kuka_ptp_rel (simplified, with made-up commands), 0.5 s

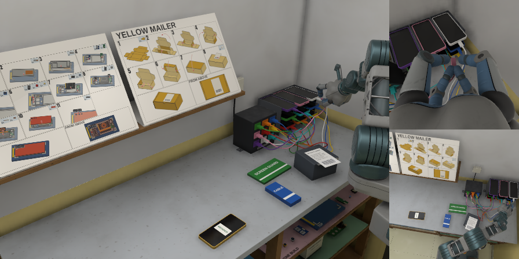R joints 78 69 27 105 -20 -2 118, -325 -566 184, -42 -67 -61, -38 74 -56, 16, tips 0 -26 157, 26 0 157, 0 9 156, -9 0 156. Torso joints 578. Base. Camera 1098 218 854, -57 -67 -47, -76 66 -1

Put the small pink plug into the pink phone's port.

PTP_REL {A1 8.71, A2 -2.82, A3 3.64, A4 -5.99, A5 -14.61, A6 12.67, A7 -12.23}
GRIP(1.1)
